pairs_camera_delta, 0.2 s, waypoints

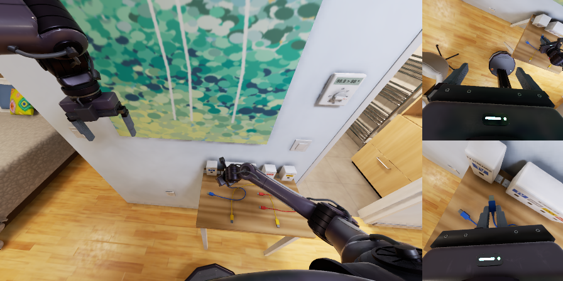R 71 229 826, -14 37 92, 86 -41 30, 15. L -301 -20 427, 0 73 69, 99 -12 12, 110. Base. Camera 821, 0 -72 -69

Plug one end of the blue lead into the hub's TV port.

R: position x=+18 y=+8 z=-6 rotation rx=-0.8 ry=+11.1 rz=+14.1 grip=-14 | L: position x=+0 y=+0 z=+0 | base forward=+0 left=+0 turn_left=+0.0
